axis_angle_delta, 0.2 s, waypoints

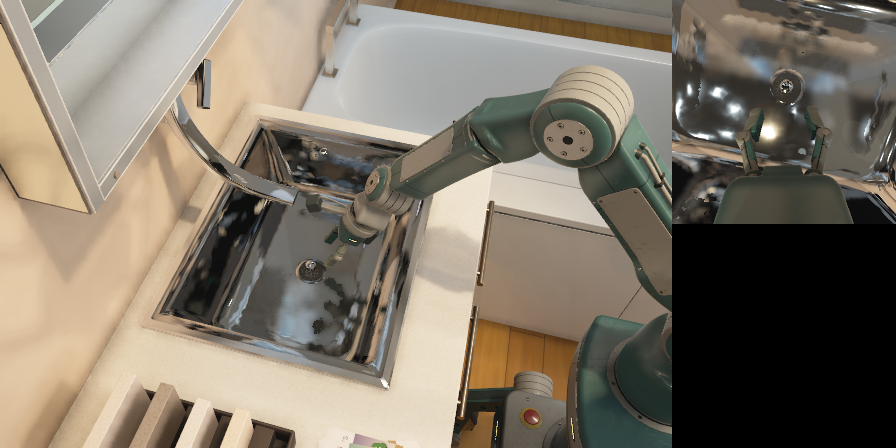R 602 -127 75, 49 13 -86, 25 -97 0, 46. Camera 424 537 992, 15 -62 -77, -97 -26 1

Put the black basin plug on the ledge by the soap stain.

position: 0.3 0.1 -0.5; rotation: 0.82 -0.06 -0.57 0.1
